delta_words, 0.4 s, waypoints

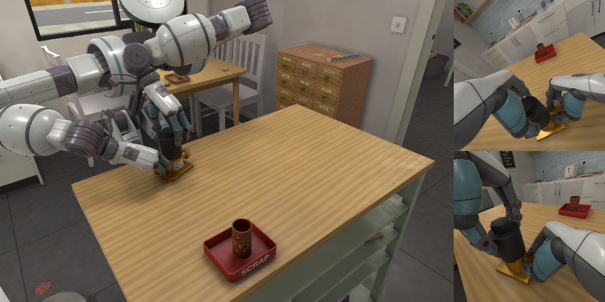R -223 569 844, 30 76 57, 88 1 -48, 7, tips 24 40 151, 23 78 154, 9 56 79. L -195 480 882, 0 100 1, -83 0 55, 62, tips 22 -15 153, 30 -98 155, 6 -97 155. Camera 1463, -1 52 85, 100 3 0

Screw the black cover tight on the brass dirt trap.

R right 0 tipaway 0 close 7t504530488i506466485m500500500 L left 1 up 1 cw 47 tipleft 1 close 18t503457490i499527494m501516496
